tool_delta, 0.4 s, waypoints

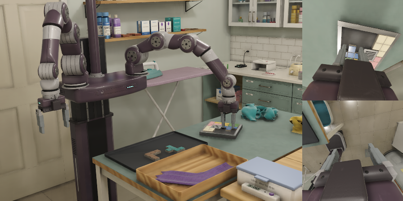R -401 460 1399, 0 100 0, -77 0 -64, 94. L 365 608 1777, 1 100 0, -91 1 41, 39. Base. Camera 656, -1 25 97, 100 4 0

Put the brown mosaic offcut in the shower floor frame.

R500501500500500500500 L623583481500500518500 B500500500
